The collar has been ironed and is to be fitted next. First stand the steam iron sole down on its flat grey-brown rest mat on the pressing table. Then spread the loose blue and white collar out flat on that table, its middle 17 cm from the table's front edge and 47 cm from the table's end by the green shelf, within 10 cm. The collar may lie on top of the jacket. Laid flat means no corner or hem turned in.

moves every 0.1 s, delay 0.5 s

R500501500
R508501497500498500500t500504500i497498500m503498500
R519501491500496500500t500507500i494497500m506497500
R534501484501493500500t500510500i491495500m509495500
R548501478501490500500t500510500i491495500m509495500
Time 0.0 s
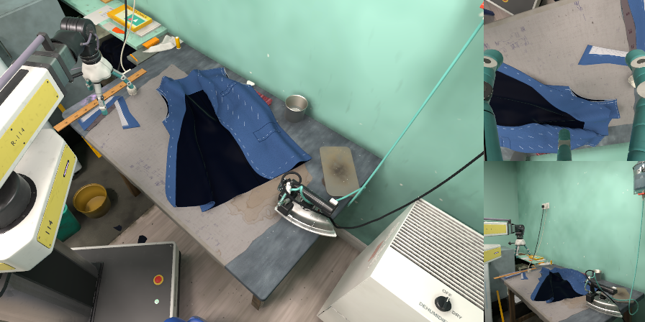C556 R382690453499600500492499600142t500418647i571541647m429541647e377629429

R555501475501488500500t500509500i491495500m509495500
R557501475501487499500t500507500i491495500m509495500
R557501474501488499500t500505500i491495500m509495500
R557501474501488499500t500505500i491494500m509495500
R557501474501488498500t500506500i491494500m509494500
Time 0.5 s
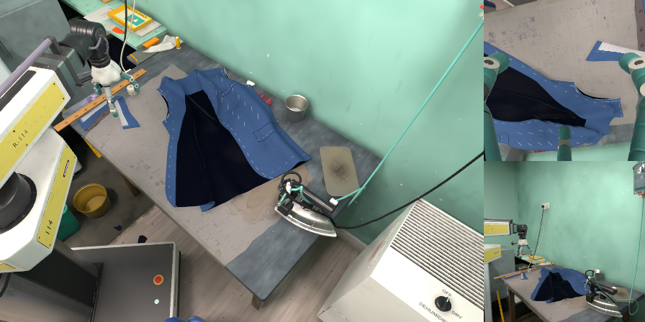C556 R396690447499600502482498598127t500428647i562536647m438536647e388629423

R556501475500487498500t500507500i491494500m509494500
R556501475500487498500t500508500i491495500m509495500
R557501475501488499500t500508500i496498500m504498500
R557501475501488499500t500508500i496498500m504498500
R557501475500488498500t500508500
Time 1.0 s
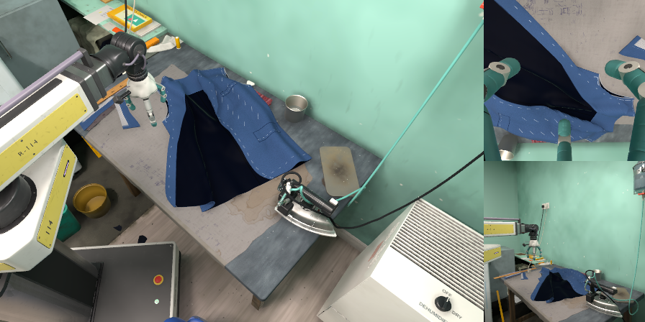C556 R427690433499600504460496591100t500438647i549528647m451528647e413629410

R556501475500488498500t500501500i493496499m507496499
R556501475501488499500t500512498i480489495m520488495
R556501475501488499500t500502500i500501500m499500500
R557501474500487498500i505503501m495503501
R556501475500487498500i511506502
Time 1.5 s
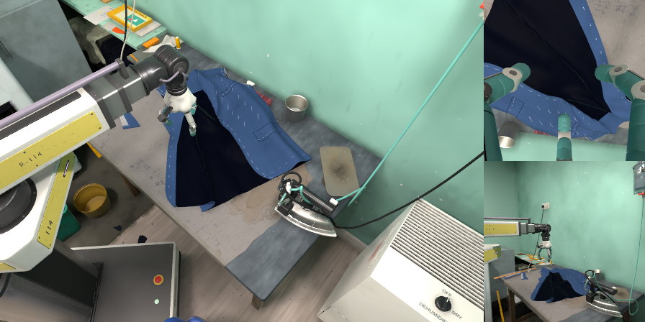C556 R458690419500600506439495579080t500450647i541523647m459524647e439629400

R556501475501488498500
R556501475501488498500
R556501475501488498500
R556501475501488499500
R556501474500488499500
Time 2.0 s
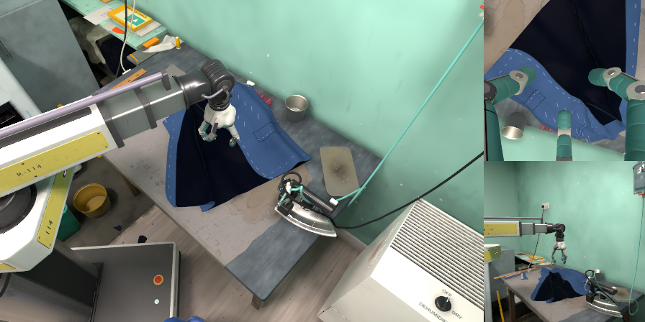C556 R488690406500600508422495563073t500454647i538522647m462522647e466629390

R556501475500488498500
R556501475501488498500
R556501475501488498500
R557501475501488498500
R549501478501489498500
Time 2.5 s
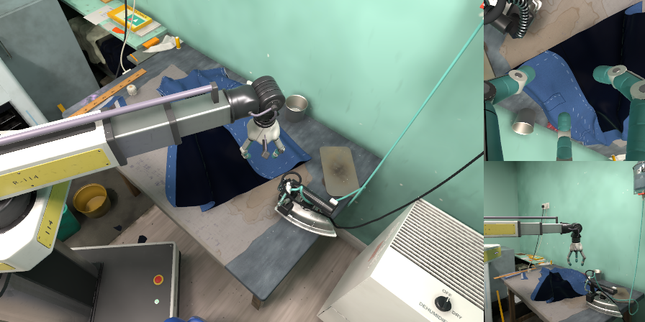C556 R519690392500599510410496543075t500454647i540523647m461523647e496629379

R537501483500492498500
R521501490500495499500
R508501496
hold
hold
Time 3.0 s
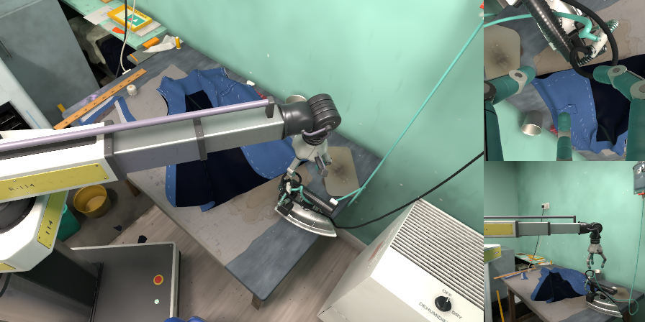C556 R549690379501599513402498522075t500454647i540523647m461523647e525629367

hold
hold
hold
hold
R500502500
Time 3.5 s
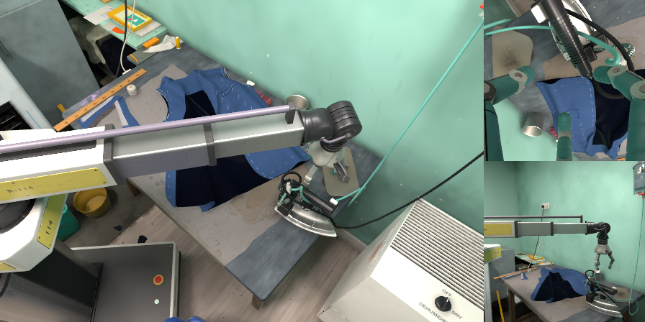C556 R555690376501599513402499517075t500454647i540523647m461523647e530629365

R500505500e500504501
R500511500e500510501
R501518500e500517501
R501524500e500520501
R500529500e499522502
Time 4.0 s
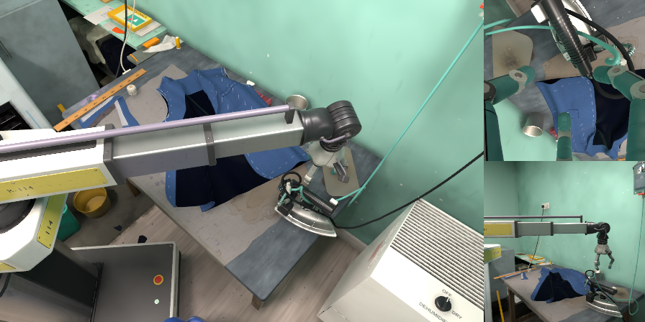C556 R555690376501599513402499517075t500454647i540523647m461523647e530629365

R499530500e499522502
R500530500e499522501
R500529500e500522500
R500530500e499522500
R500530500e499522500
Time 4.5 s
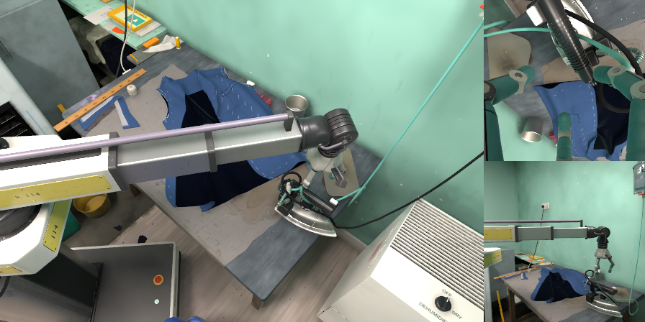C556 R555699376501599512402499517075t500454647i540523647m461523647e530638366

R500530500e499522500
R500529500e499522500
R500530500e499522500
R500530500e499522500
R500527500e498522499
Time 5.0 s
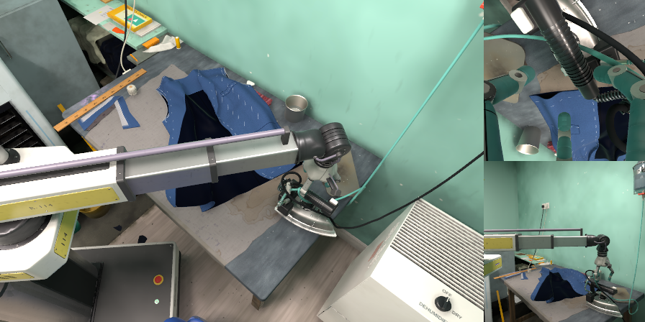C556 R555712376501599512402499517076t500454647i540523647m461523647e530651366

R500521500i500501500e498520498
R500513499e498511498
hold
R501502497
R501501496i499500500
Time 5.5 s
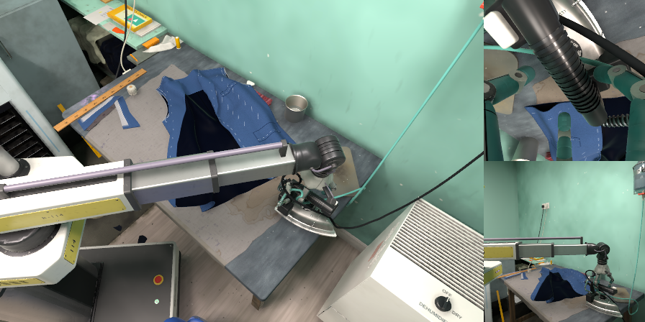C556 R555724377501599512402499517076t500454647i540523647m461523647e530663366

R501502496
hold
hold
R500503498
hold
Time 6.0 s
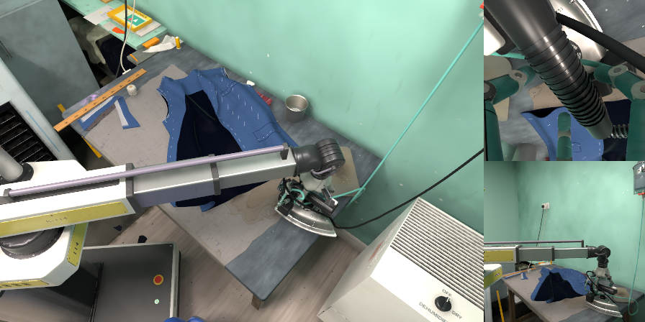C556 R555727377498599511402496518076t500454647i540523647m461523647e532666367

hold
R501502496t500501500i499499500m501500500
R500502495t500505500i496498500m504498500
R500502494i496497500
R500502493t500505500i496497500m504497500
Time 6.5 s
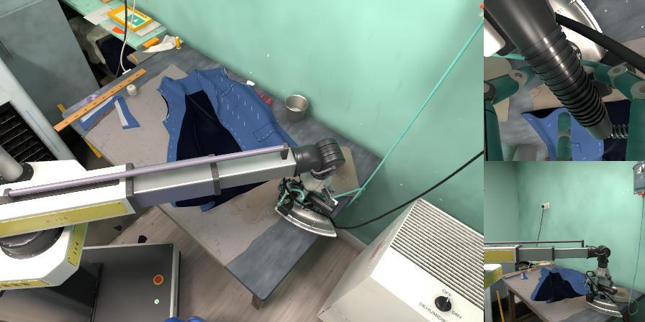C556 R555727377498599510402496518076t500454647i540523647m461523647e532666367

R500502493t500506500i496497500m505497500
R500502494t500506500i496498500m505497500
R500502494t500506500i496498500m505497500
R500502493t500506499i496498500m505497499
Rt500506500i496498500m505497500
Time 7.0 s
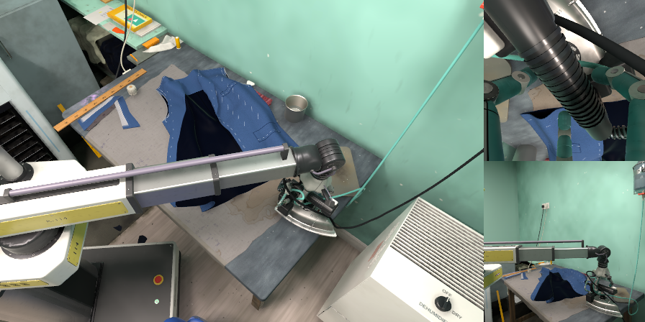C556 R555727376497599510402496518068t500458647i537521647m464521647e532666367

Rt500506500i496497500m505497500
Rt500505500i496497500m504498500
Rt500506500i496498500m505497500
Rt500506500i496498500m505497500
Rt500505500i496498500m505497500
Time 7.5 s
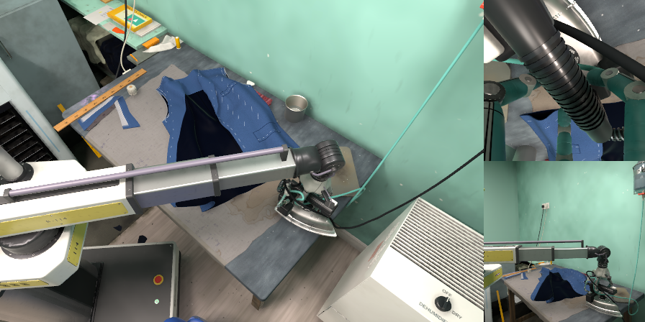C556 R554727375498600510402496519052t500467647i532518647m471517647e532666366

Rt500506500i496498500m505497500
Rt500506500i496498500m505497500
Rt500505500i496498500m505497500
Rt500506500i496498500m505497500
Rt500506500i496498500m505497500
